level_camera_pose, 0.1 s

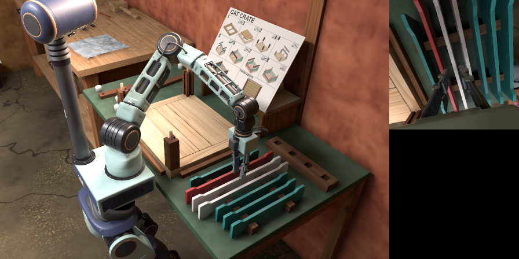R 172 903 990, 1 100 1, 55 1 -84, 29. Base. Camera 1001, 0 58 81, 100 0 0
R543726497501600501555501416029 B500500500

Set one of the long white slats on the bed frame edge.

R543728497501600500555500416029
